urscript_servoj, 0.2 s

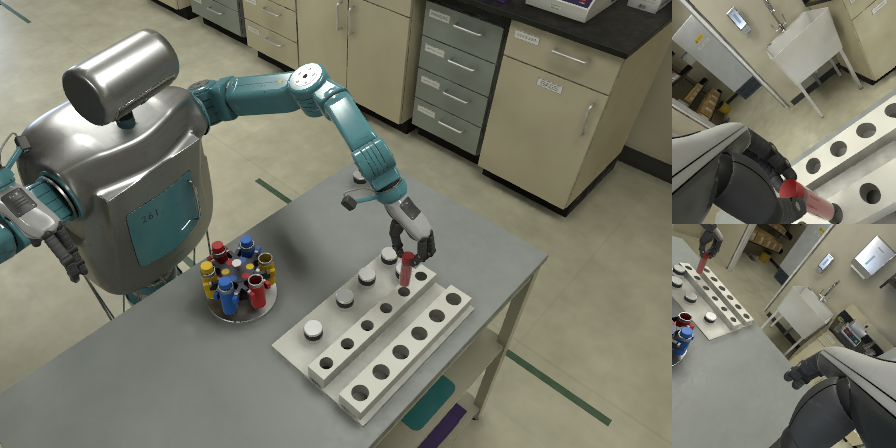R joints 144 77 -59 131 115 -115 60, 300 -314 322, 0 0 -100, 100 -1 0, 96, tips 15 -12 123, 21 106 124, 4 106 125. L joints 124 18 -113 58 92 -58 43, 725 157 161, 0 -1 -100, -100 0 0, 17, tips 15 -30 124, 22 -62 125, 4 -62 125. Torso joints 209. Base. Camera 1035 -568 1016, -40 59 -70, 83 56 1
servoj([2.5196, 1.3493, -1.0379, 2.2944, 2.0152, -2.0100, 1.0543]) # right
rq_move(0) # right
set_thumb([0.015, -0.012, 0.123]) # right
set_index([0.021, 0.106, 0.124]) # right
set_middle([0.004, 0.106, 0.125]) # right
servoj([2.1643, 0.3223, -1.9731, 1.0135, 1.5986, -1.0192, 0.7433]) # left
rq_move(210) # left
set_thumb([0.015, -0.030, 0.124]) # left
set_index([0.022, -0.062, 0.125]) # left
set_middle([0.004, -0.062, 0.125]) # left
set_torso([0.209])
set_base([0.000, 0.000, 0.0000])

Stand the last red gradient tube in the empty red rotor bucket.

servoj([2.5174, 1.3508, -1.0393, 2.2964, 2.0137, -2.0078, 1.0539]) # right
servoj([2.2474, 0.3307, -1.9811, 1.1638, 1.5857, -1.0737, 0.8689]) # left
rq_move(249) # left
set_thumb([0.016, -0.045, 0.120]) # left
set_index([0.021, -0.053, 0.122]) # left
set_middle([0.004, -0.057, 0.123]) # left
set_base([0.000, 0.000, -0.0002])
